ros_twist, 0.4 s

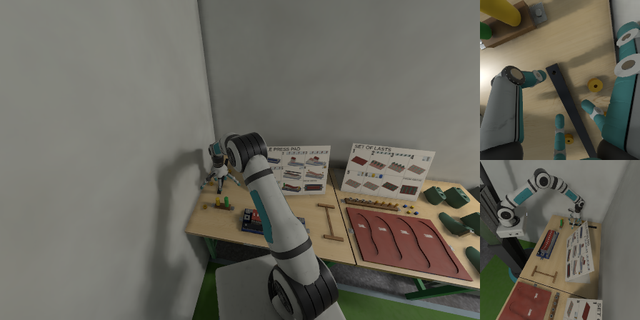R 655 145 839, -10 1 -99, 99 -12 -10, 81, tips 0 -49 146, 111 -36 130, 29 39 147, -29 40 147, -111 -36 130. Base. Camera 24 169 1634, 70 -16 -69, -23 -97 0

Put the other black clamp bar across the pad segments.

twist: {linear: {x: 0.028, y: -0.006, z: 0.045}, angular: {x: 0.09, y: -0.08, z: 1.15}}
gripper: {position: 0.055}
thumb: {thumb_x: 0.000, thumb_y: 0.033, thumb_z: -0.026}
index: {index_x: 0.002, index_y: -0.001, index_z: -0.001}
middle: {middle_x: -0.021, middle_y: -0.028, middle_z: -0.030}
ring: {ring_x: 0.021, ring_y: -0.027, ring_z: -0.028}
little: {little_x: -0.002, little_y: 0.000, little_z: -0.001}
cmd_vel: {linear: {x: 0.000, y: 0.000}, angular: {z: 0.000}}
